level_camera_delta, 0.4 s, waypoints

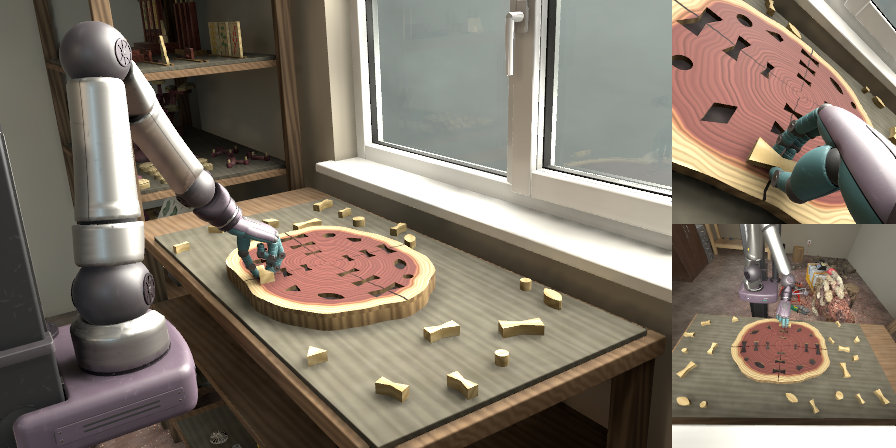R -187 520 1293, 3 100 1, 92 -3 40, 12, tips 15 33 123, 23 60 126, 6 60 125, -10 43 56, -22 42 51. Base. Camera 582, -2 31 95, 100 6 0

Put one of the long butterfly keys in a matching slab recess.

R497480493499500500527t500487501i500513500m500514500r500499505l501498505 B500500500
